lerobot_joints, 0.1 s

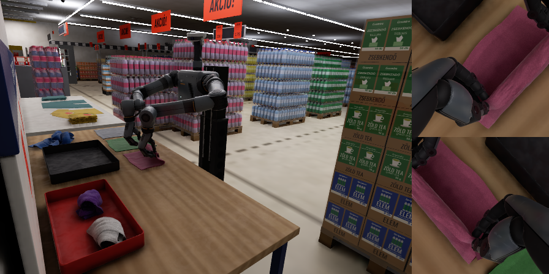R joints 64 25 -69 87 73 -80 58, 501 71 77, -62 -1 -79, 75 28 -60, 0, tips 17 41 122, 24 57 124, 6 55 123, -13 53 121. L joints 48 70 -60 104 86 -74 31, 498 257 75, -62 -1 -78, -77 23 60, 0, tips 18 -40 122, 24 -57 124, 6 -57 124, -13 -53 121. Torso joints 672. Base. Camera 1008 1384 537, -58 -76 -29, -80 60 4
{"right_j1.pos": 64.2, "right_j2.pos": 25.1, "right_j3.pos": -69.1, "right_j4.pos": 87.2, "right_j5.pos": 73.3, "right_j6.pos": -80.1, "right_j7.pos": 57.9, "right_grip.pos": 0, "right_thumb_x.pos": 17.4, "right_thumb_y.pos": 40.6, "right_thumb_z.pos": 121.9, "right_index_x.pos": 24.4, "right_index_y.pos": 56.9, "right_index_z.pos": 124.1, "right_middle_x.pos": 5.6, "right_middle_y.pos": 55.4, "right_middle_z.pos": 122.7, "right_ring_x.pos": -13.1, "right_ring_y.pos": 52.9, "right_ring_z.pos": 121.3, "left_j1.pos": 47.6, "left_j2.pos": 70.1, "left_j3.pos": -60.0, "left_j4.pos": 104.3, "left_j5.pos": 85.7, "left_j6.pos": -74.0, "left_j7.pos": 31.4, "left_grip.pos": 0, "left_thumb_x.pos": 17.7, "left_thumb_y.pos": -40.4, "left_thumb_z.pos": 121.8, "left_index_x.pos": 24.4, "left_index_y.pos": -56.9, "left_index_z.pos": 124.0, "left_middle_x.pos": 5.6, "left_middle_y.pos": -57.2, "left_middle_z.pos": 124.1, "left_ring_x.pos": -13.1, "left_ring_y.pos": -53.3, "left_ring_z.pos": 121.4, "t1.pos": 672.2, "forward.pos": 0.0, "left.pos": 0.0, "turn_left.pos": 0.0}

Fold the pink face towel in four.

{"right_j1.pos": 64.6, "right_j2.pos": 23.5, "right_j3.pos": -68.7, "right_j4.pos": 83.1, "right_j5.pos": 75.1, "right_j6.pos": -80.3, "right_j7.pos": 55.4, "right_grip.pos": 0, "right_thumb_x.pos": 18.7, "right_thumb_y.pos": 50.0, "right_thumb_z.pos": 118.7, "right_index_x.pos": 23.5, "right_index_y.pos": 49.0, "right_index_z.pos": 121.3, "right_middle_x.pos": 5.6, "right_middle_y.pos": 54.4, "right_middle_z.pos": 122.3, "right_ring_x.pos": -13.2, "right_ring_y.pos": 52.8, "right_ring_z.pos": 121.3, "left_j1.pos": 48.5, "left_j2.pos": 68.0, "left_j3.pos": -60.4, "left_j4.pos": 100.9, "left_j5.pos": 86.3, "left_j6.pos": -75.2, "left_j7.pos": 30.0, "left_grip.pos": 0, "left_thumb_x.pos": 18.7, "left_thumb_y.pos": -50.7, "left_thumb_z.pos": 117.7, "left_index_x.pos": 23.5, "left_index_y.pos": -49.5, "left_index_z.pos": 121.3, "left_middle_x.pos": 5.6, "left_middle_y.pos": -54.2, "left_middle_z.pos": 122.9, "left_ring_x.pos": -13.2, "left_ring_y.pos": -53.3, "left_ring_z.pos": 121.4, "t1.pos": 672.1, "forward.pos": 0.0, "left.pos": 0.0, "turn_left.pos": 0.0}
